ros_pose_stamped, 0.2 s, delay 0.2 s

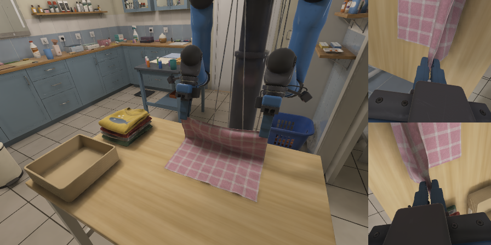R 442 -137 936, 33 0 -94, 94 0 33, 9. L 441 154 935, 33 0 -94, -94 0 -33, 9. Base. Camera 973 153 1284, -74 -41 -53, -46 89 -5
right_pose: {position: {x: 0.4418, y: -0.1365, z: 0.9365}, orientation: {x: 0.699, y: 0.696, z: 0.117, w: 0.120}}
right_gripper: {position: 0.0094}
left_pose: {position: {x: 0.4408, y: 0.1539, z: 0.9354}, orientation: {x: -0.695, y: 0.699, z: -0.119, w: 0.119}}
left_gripper: {position: 0.0086}
base: {forward: 0.0000, left: 0.0000, turn_left: 0.000}

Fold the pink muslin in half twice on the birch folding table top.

right_pose: {position: {x: 0.4824, y: -0.1356, z: 0.9271}, orientation: {x: 0.704, y: 0.702, z: 0.077, w: 0.078}}
right_gripper: {position: 0.0053}
left_pose: {position: {x: 0.4811, y: 0.1550, z: 0.9271}, orientation: {x: -0.701, y: 0.704, z: -0.077, w: 0.076}}
left_gripper: {position: 0.0051}
base: {forward: 0.0001, left: -0.0001, turn_left: 0.000}
